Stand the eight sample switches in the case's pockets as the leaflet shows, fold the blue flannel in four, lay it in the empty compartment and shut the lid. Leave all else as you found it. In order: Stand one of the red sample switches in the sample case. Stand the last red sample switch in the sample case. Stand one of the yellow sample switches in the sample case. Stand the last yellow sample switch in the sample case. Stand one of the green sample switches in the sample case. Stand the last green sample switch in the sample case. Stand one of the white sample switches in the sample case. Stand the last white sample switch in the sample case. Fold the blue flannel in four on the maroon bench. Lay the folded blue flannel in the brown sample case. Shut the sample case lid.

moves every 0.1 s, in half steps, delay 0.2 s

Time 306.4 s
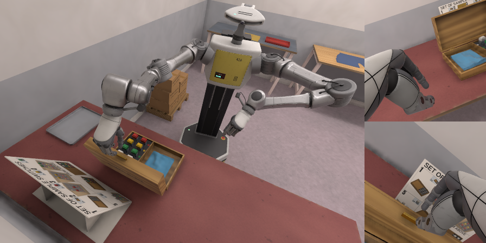C545 R452632339506599511458513410007t516534634i517567636m507547580r489544571e483604438 L573661395463593503542514590007t516466634i517432635m507453580r489457571e687593405

hold
R504502505
R505502507
hold
hold
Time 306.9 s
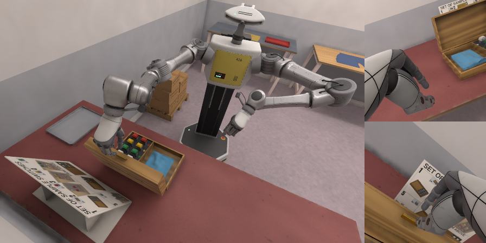C545 R452632339505599510458512410007t516534634i517567636m507547580r489544571e482605439 L573661395463593503542514590007t516466634i517432635m507453580r489457571e687592405

hold
R506524509
R510548513498498501500
R506556515
R505544511
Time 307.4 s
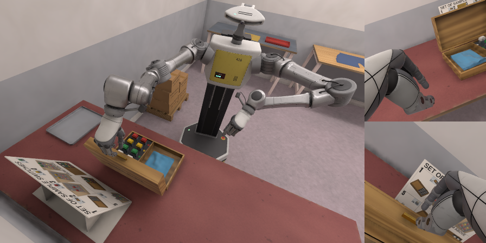C545 R453635340505599510458511410007t516534634i517567636m507547580r489544571e479610441 L574661395463593503542514590007t516466634i517432635m507453580r489457571e687592405

R507524512498500501500
R512504519494500502500
R517492536489500505500
R524492553483500507500t500498500i500500499 L502498504
R528494564480500510500t500497500i500501499
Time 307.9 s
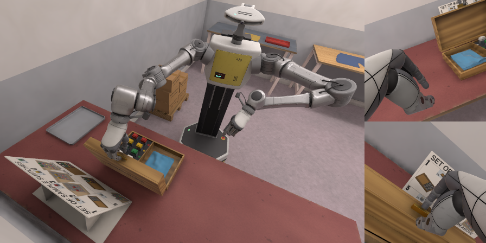C545 R454643343503600507458507410008t516534634i517569636m507547580r489544571e472621448 L573661395463593503542514590007t516466634i517432635m507453580r489457571e687592405

R532498569480500510500t500499500e450556574
R536504572478500509500t499496500i499504500
R537510576476500510500t499498500i499503500
R536516578475500512500t499495500i499505500
R538520577471498514500t500498500i500502499
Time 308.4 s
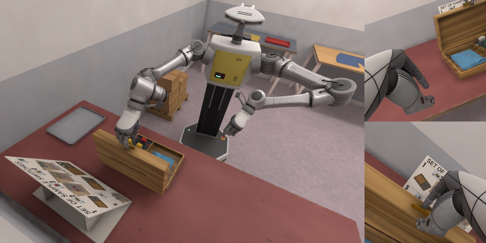C545 R462643359494599487458485410013t515530634i516573635m507547580r489544571e458637469 L573661395463593503542514590007t516466634i517432635m507453580r489457571e688593405

R537526576467498515500t499496500i500504499
R536532572466500516500t500498500i500502500
R535540570466500516500t499495500i500504501
R533546566466500516500i500501501
R533550564464500517500t499494500i500504500
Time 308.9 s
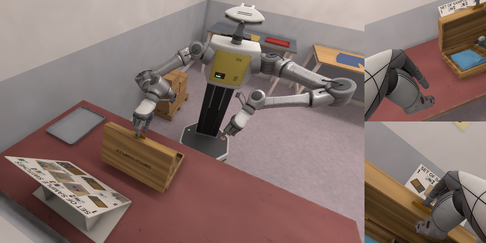C545 R470648377481589459462454419020t514526634i516578635m507547580r489544571e455656493 L573661395463593503542514590007t516466634i517432635m507453580r489457571e688593405

R531554561466500516500t500499500i500500499e541584596
R527560556472500516500t499497500i500503500e547574589
R524566549477500513500t500500499i500501500e552568580
R520568539484500509500t499496500i500504501e551558568
R516566530487500505500t500499500i500501500e547548557
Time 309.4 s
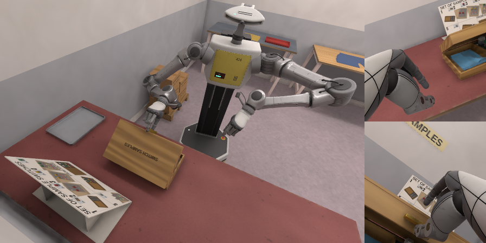C545 R477661392470570435470429436029t513519634i516582635m507547580r489544571e464676517 L573661395463593503542514590007t516466634i517432635m507453580r489457571e687593405

R513562523491500504500t499496500i500504500
R509558518493500505500t500499500i500501500
R508546514493500505500t499497500i500504500
R505538511494498502500t499495500i500507500
R503532507496498502500t499494500
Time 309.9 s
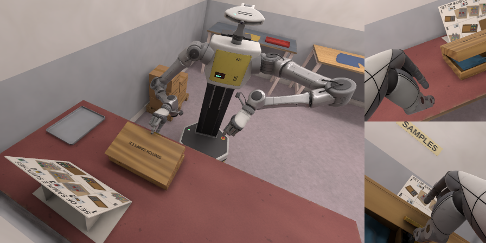C545 R480677398467562429474422444037t512513634i516585636m507547580r489544571e475686530 L573661395463593503542514590007t516466634i517432635m507453580r489457571e687593405

R502528506496500502500t499496499
R504522505e514508507
R502516506498500501500t500502500e507504506
R502512504t501504500e503502503
R502508504498500501500t501505500
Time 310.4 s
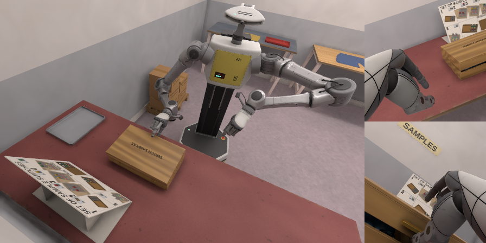C545 R480684400466559427475419446049t511504633i516592636m507547580r489544571e480689533 L573661395463593503542514590007t516466634i517432635m507453580r489457571e687593405

R502504504t501505500
R502504504t501505501
R501504502t501505501
R503504501498500501500
R503504501t501504500
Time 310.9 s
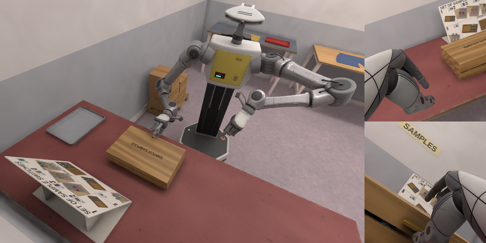C545 R481687400466558426475419447046t511507634i516592636m507547580r489544571e481690534 L573661395463593503542514590007t516466634i517432635m507453580r489457571e687593405

R501504502t501504500
R501504502
R501504502
R501504502498500501500
R501504502
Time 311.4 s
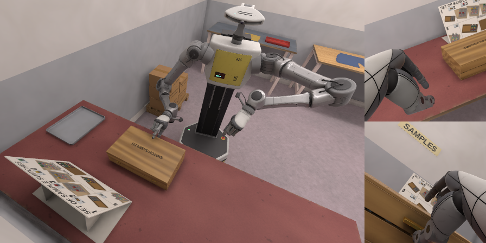C545 R481688400466558426476418448044t512509634i516592636m507547580r489544571e482691535 L573661395463593503542514590007t516466634i517432635m507453580r489457571e687593405

hold
hold
Rt500501500
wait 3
Rt500500499
R500496500
Rt500499500
hold
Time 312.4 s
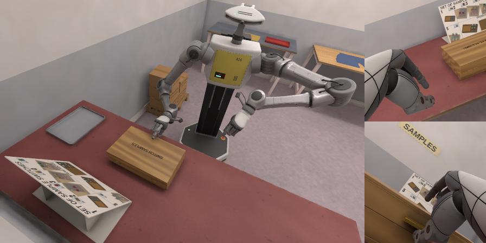C545 R481689400465557426476418448043t512510633i516592636m507547580r489544571e483691535 L573661395463593503542514590007t516466634i517432635m507453580r489457571e687593405

R501496502
hold
R508496514
R522494539e503498529
R534472557e500492543
R535432564e490486539
R530400559e477480524
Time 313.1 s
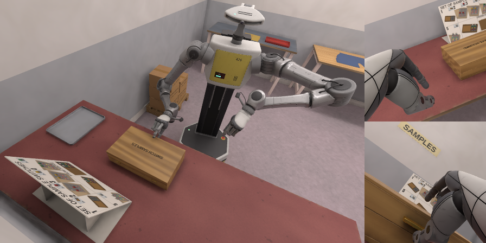C545 R483688405465557426476418448044t512509634i516592636m507547580r489544571e483690541 L573661395463593503542514590007t516466634i517432635m507453580r489457571e687593405

R526384554e469478508
R522400543e472480496
R512444523e484490493
Re495498493
hold
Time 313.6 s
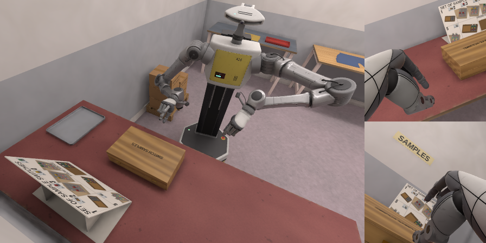C545 R490664418466557425476418448044t512509634i516592636m507547580r489544571e477685544 L573661395463593503542514590007t516466634i517432635m507453580r489457571e687593405

R501498502500500500500
hold
hold
hold
hold
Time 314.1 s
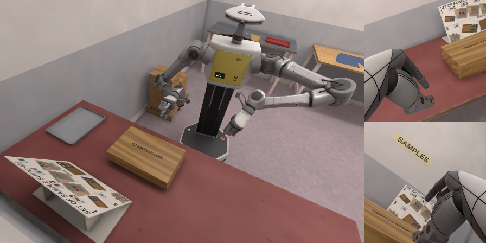C545 R490664418466557426476418448044t512509634i516592636m507547580r489544571e477685544 L573661395463593503542514590007t516466634i517432635m507453580r489457571e687593405

hold
hold
hold
hold
hold
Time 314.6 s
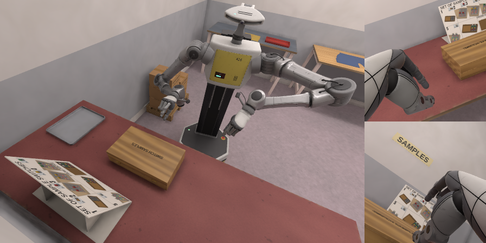C545 R490664418466557426476418448044t512509634i516592636m507547580r489544571e477685544 L573661395463593503542514590007t516466634i517432635m507453580r489457571e687593405

hold
hold
hold
hold
hold
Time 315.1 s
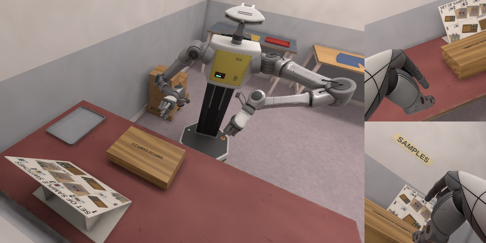C545 R490664418466557426476418448044t512509634i516592636m507547580r489544571e477685544 L573661395463593503542514590007t516466634i517432635m507453580r489457571e687593405

done
